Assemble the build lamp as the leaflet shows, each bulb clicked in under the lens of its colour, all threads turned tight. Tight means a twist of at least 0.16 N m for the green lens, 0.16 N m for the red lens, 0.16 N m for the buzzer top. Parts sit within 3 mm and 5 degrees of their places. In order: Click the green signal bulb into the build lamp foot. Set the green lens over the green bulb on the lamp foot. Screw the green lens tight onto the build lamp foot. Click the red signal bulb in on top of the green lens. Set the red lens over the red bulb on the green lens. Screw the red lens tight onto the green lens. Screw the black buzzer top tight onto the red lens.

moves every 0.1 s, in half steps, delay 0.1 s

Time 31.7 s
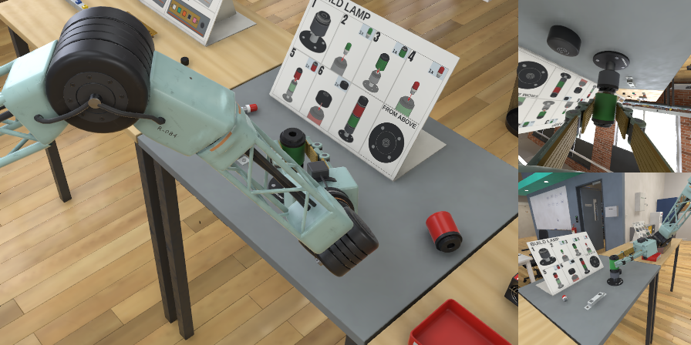C544 R514723496481526595402500480052e448615413

R500510500
R500506500
hold
hold
R500502498500500500513
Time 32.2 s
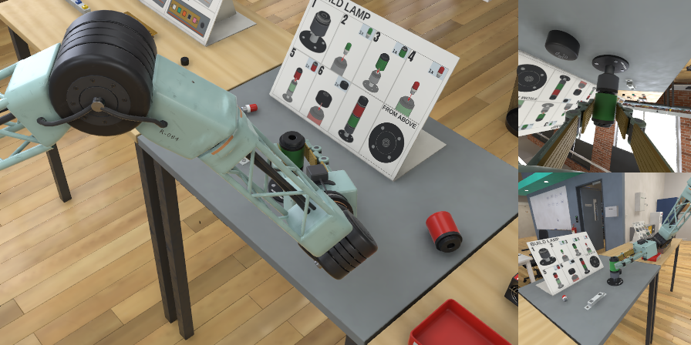C544 R514724497481526595402500480052e449616414

hold
hold
R500500500
R500500502496498499500
R500500502490492498500
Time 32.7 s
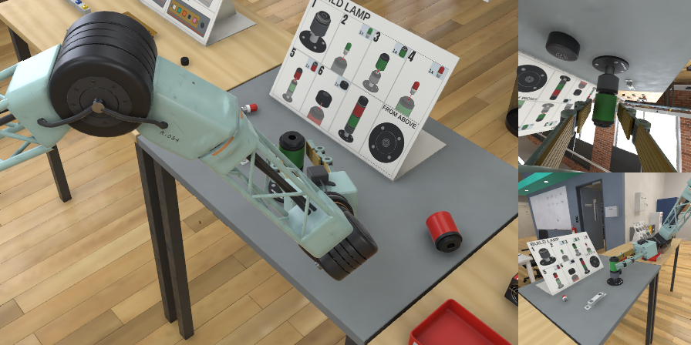C544 R514724496480527594402500480066e449616414

R500498502485482495500
R499496504477472492500
R497496504471466491500
R497494504470464488500
R500496502470464486500
